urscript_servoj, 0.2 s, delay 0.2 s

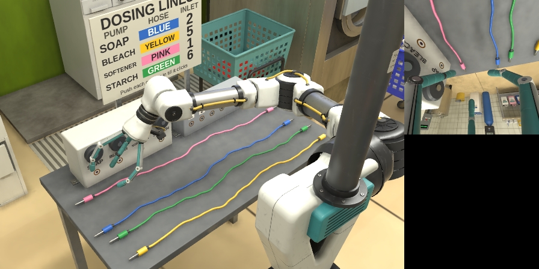R joints 75 23 -82 101 76 -58 -60, 600 168 131, 14 58 -80, -75 59 29, 86, tips 0 -49 200, 43 25 200, -43 25 200. Torso joints 428. Base. Camera -304 490 1024, 63 -46 -63, -59 -81 0
servoj([1.3104, 0.3964, -1.4303, 1.7613, 1.3238, -1.0066, -1.0501])
rq_move(129)
set_thumb([0.000, -0.049, 0.200])
set_index([0.043, 0.025, 0.200])
set_middle([-0.043, 0.025, 0.200])
set_torso([0.428])
set_base([0.000, 0.000, 0.0000])

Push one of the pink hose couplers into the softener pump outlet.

servoj([1.2437, 0.2688, -1.4451, 1.5166, 1.3198, -0.9316, -0.9305])
rq_move(181)
set_thumb([0.000, -0.029, 0.200])
set_index([0.026, 0.015, 0.200])
set_middle([-0.026, 0.015, 0.200])
